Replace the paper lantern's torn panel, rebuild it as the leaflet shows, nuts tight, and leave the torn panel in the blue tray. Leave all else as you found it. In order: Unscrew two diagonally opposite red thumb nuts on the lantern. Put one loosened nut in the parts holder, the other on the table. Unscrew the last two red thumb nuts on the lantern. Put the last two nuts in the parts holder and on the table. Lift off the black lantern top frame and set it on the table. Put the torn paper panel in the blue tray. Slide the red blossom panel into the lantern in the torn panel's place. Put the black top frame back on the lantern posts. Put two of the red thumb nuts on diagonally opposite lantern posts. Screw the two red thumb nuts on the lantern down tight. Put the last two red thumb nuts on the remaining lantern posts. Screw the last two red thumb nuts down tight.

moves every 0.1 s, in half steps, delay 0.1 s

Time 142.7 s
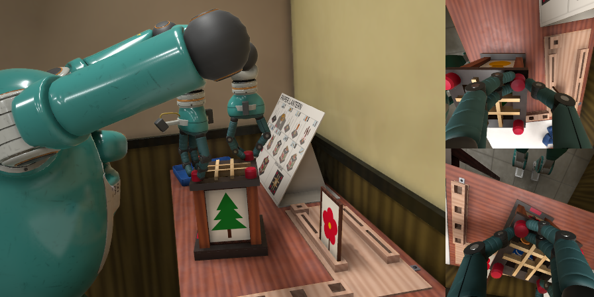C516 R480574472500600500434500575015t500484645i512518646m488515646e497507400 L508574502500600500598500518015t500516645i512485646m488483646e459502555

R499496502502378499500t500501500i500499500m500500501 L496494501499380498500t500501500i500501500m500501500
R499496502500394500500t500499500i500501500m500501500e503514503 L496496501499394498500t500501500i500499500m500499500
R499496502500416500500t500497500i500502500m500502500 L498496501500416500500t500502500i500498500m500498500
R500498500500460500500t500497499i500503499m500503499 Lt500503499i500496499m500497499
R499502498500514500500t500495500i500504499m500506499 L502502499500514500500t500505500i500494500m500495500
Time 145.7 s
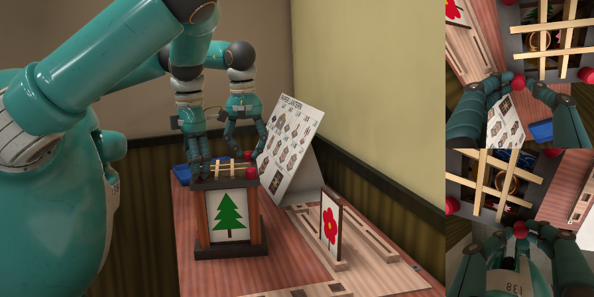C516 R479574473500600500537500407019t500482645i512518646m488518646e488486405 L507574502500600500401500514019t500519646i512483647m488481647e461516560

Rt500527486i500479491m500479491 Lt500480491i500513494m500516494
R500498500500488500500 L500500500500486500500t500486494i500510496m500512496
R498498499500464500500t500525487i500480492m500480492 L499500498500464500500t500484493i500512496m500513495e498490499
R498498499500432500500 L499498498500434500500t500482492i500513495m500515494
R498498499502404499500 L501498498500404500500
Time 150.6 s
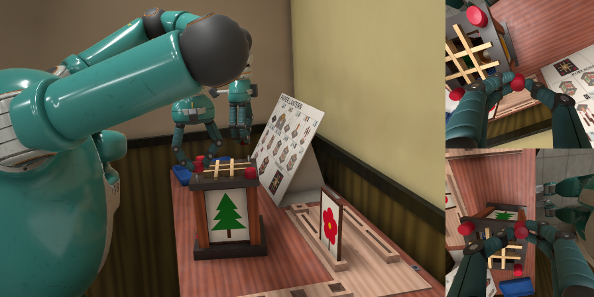C516 R482568463500600500400500508014t500484644i512516646m488515646e494507389 L506568515500600500552500585013t500515644i512485646m488484646e451496564

R519548415498614501500e474512412 L491570582501608502500
R519568415498612501500e471522417 L494584558500606500500
R517588424498612501500e477534430 L495596531501608502500
R515592437498614499500e482536447 L500594513500608500500
R508596458498612501500e494542466 L499598502500608500500
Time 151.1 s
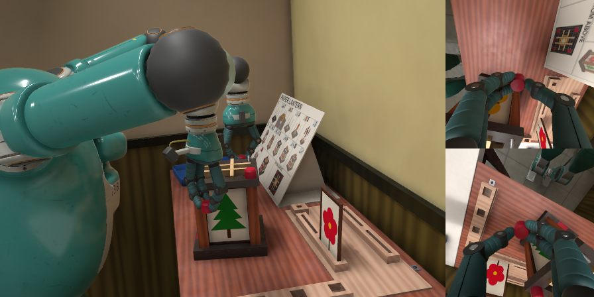C516 R487587442500600500458500591014t500484644i512516646m488515646e488513369 L504591529499600500600501502013t500515644i512485646m488484646e449511574

R505594475498612501500e504546484 L500596500500606500500
R501596489498612501500e511552503 L499596498500606500500
R499592498498612499500e514554511 L500590500499604498500
R499584502500602500500e512554511 L498578501500590500500
R499572502500590500500 L498562501500570500500
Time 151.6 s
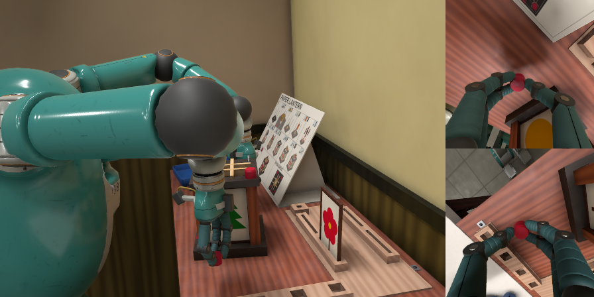C516 R487612439500600500554500584014t500484644i512516646m488515646e490527369 L504615529500600500561500421013t500515644i512485646m488484646e453526573

R500552500500560500500 L500542500500540500500
R500534500499534498500t500518492i500484494m500484493 L500526500499518498500t500481491i500515493m500517493
R500522500t500506498i500495498m500494498 L499516498t500494497i500505498m500506498
R500512500t500499500i500501500m500501500 Lt500501500i500499500m500499500
Rt500498500i500502500m500502500 L500502500500500500500t500502500i500498500m500498500
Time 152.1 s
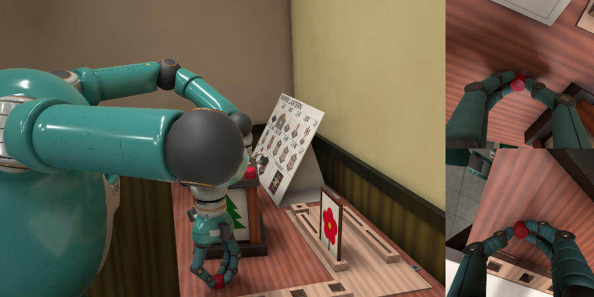C516 R487621439500600500577500564017t500482645i512517646m488516646e491534370 L504622529500600500544500410016t500517645i512484646m488483646e454530573

Rt500498500i500503500m500503500 Lt500502500i500497500m500497500
Lt500502500i500497500m500497500
R500500500 Lt500502500
hold
Lt500502500i500498500
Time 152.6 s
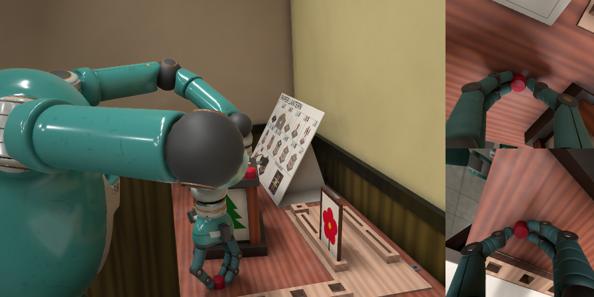C516 R487622439500600500577500564022t500481645i512520646m488519646e491534370 L504622529500600500544500410023t500520645i512480646m488479646e454530573

R500498500500502500500 L500496500
R500488500500508500500t500499500i500501500m500501500 L500488500t500502500
R500474500500514500500t500496500i500503500m500504500 L500474500t500504501i500497501m500497501
R500452500500526500500 L500450500
R500432500500538500500t500496501 L500426500m500498500
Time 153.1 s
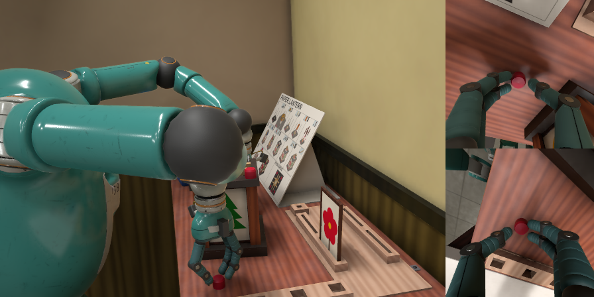C516 R487616439500600500584500555027t500478645i512522646m488522646e490531369 L504616529500600500544500410029t500523645i512478647m488477647e453527574

R503414503500544500500 L501410502i500499500e487446506
R507410508498546501500i500501500 L502406499e488444503
R514408519498546501500 L502404499
R519408528499546502500e502446520 L498406501501502502500
R523404535500546500500e503448524 L497400497501510502500
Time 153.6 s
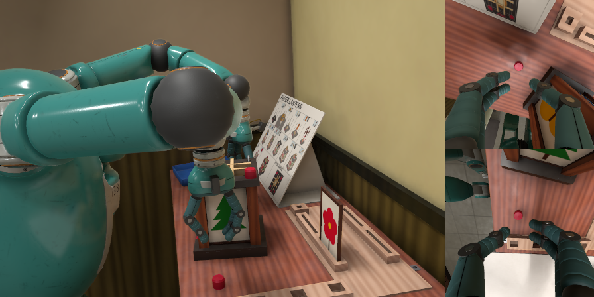C516 R490592442500600500599500516031t500475646i512523646m488523646e489518369 L504591529500600500544500410030t500524646i512477647m488477646e449513575

R527404540500546500500e505452532 L491402490500522500500
R527410542498546501500 L482408480500546500500
R528410544498546501500 L475406472500568500500
R525426543500548500500 L464422463501586502500
R527446542500546500500 L460444458501596502500
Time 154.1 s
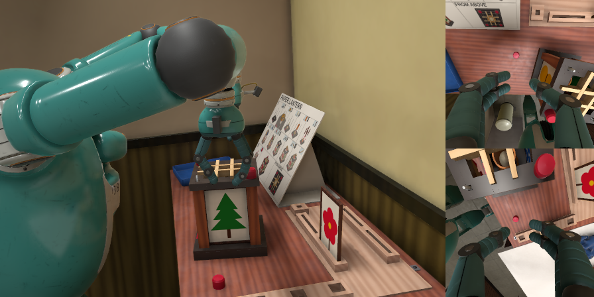C516 R496568453500600500596500472031t500475646i512523646m488523646e491507379 L498567523500600500496500400030t500524646i512477647m488477646e445503575

R527470542499546498500 L458468456501600502500e499490496
R527488542499546498500 L458488458501602502500e503496495
R527498542500546500500 L458498458499602502500e507502494
R527500542500546500500 L460500456498602501500
R525502541500546500500 L458500456500602500500
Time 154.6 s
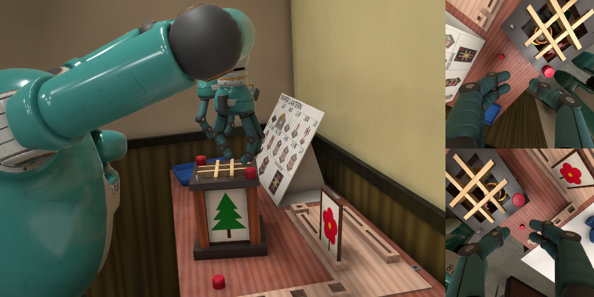C516 R504563465500600500575500434031t500475646i512523646m488523646e494504391 L487562512500600500417500445030t500524646i512477647m488477646e446502574

R524500539499546498500 L458500458500600500500
R520500532499548498500 L464500463499590502500e512506490
R515502523500546500500 L470502469499576502500e511504488
R508504514500538500500 L479506477500554500500
R504504507500526500500 L487514485500530500500
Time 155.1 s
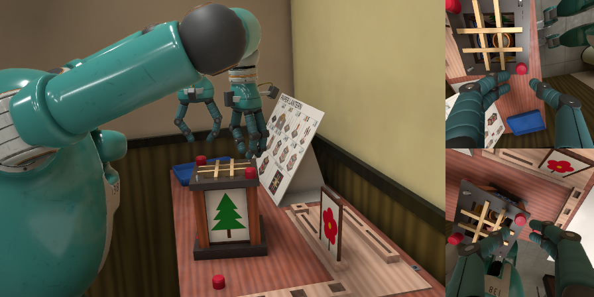C516 R508564472500600500543500410031t500475646i512523646m488523646e495504399 L478563503500600500401500516030t500524646i512477647m488477646e449504571

R501504502500516500500 L494512493500514500500
R500504500 L499506498
L500502500
hold
hold
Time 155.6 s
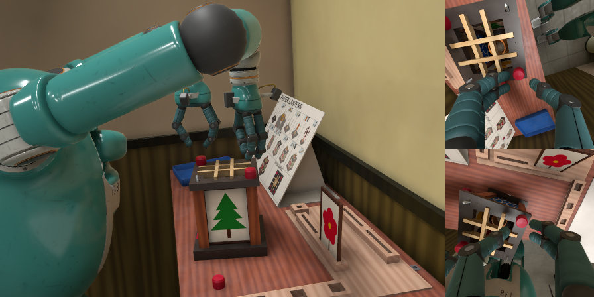C516 R508564473500600500536500407031t500475646i512523646m488523646e495504399 L477565502500600500403500522030t500524646i512477647m488477646e450505571

hold
R499516498500522500500e499498498 L501516504500522500500
R501534498500540500500e501502498 L502532506500542500500
R501542498500538500500 L502542506500542500500
R500542500500526500500t500505500i500497501m500497501 L501544504500532500500t500495500i500504500m500504500
R500532500500514500500i500496501m500496501 L501534502500518500500i500505500m500505500
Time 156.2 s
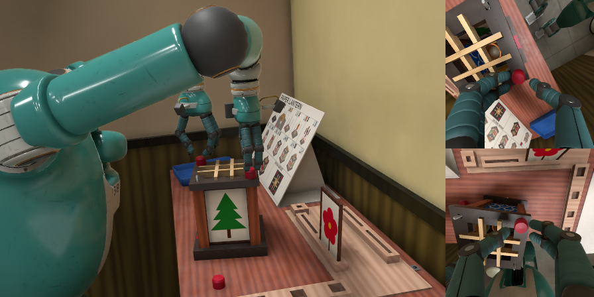C516 R509573472500600500512500401030t500476646i512523646m488523646e496506399 L477573503500600500412500548029t500524646i512477647m488477646e451511572

R500518500t500505500i500496500m500496500 L498520501t500495500i500505500
Rt500505500i500494500m500494500 L499508498t500495500i500505500m500505500
Rt500505500i500494500m500494500 Lt500495500i500505500m500505500
Rt500503500 Lt500495500i500506500m500499500
Rt500506498i500495498m500496498 Lt500495498i500504499m500503499
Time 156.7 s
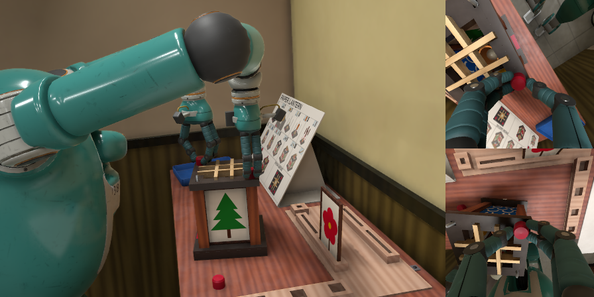C516 R508575472500600500510500400018t500482646i512518648m488517647e496507399 L477575503500600500414500550018t500517646i512483647m488482647e452513572

Rt500516493i500488495m500488495 Lt500484493i500512495m500512496
R500502500500498500500t500526487i500480491m500481491 Lt500475487i500519491m500520492
R500500500500492500500t500528485i500478490m500479491 L500500500500494500500t500480490i500515493m500515494
R500498500500472500500i500478490m500479491 L500498500500474500500i500515494m500515494
R499498498502448499500 L500498500500450500500t500480491e496486499
R499498498502418499500 L500498500500420500500
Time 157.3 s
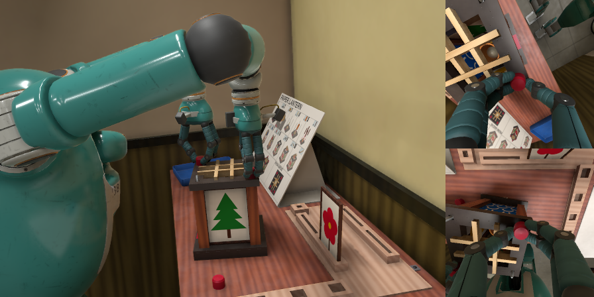C516 R508575472500600500530500405014t500484645i512516646m488515646e497508399 L477576503500600500406500533014t500516645i512485646m488484646e451512572

R499498498502392499500 L500498500500394500500
R499498496502380499500e503512495 L500498500500380500500t500478489i500517493m500517493e497482497
R501498496502380499500 L500498500500378500500t500475487i500519492m500519492
R501496496502380499500 L500496500500380500500t500473485i500521491m500521491
R501496498500380500500e501512496 L500496500500380500500e494478495
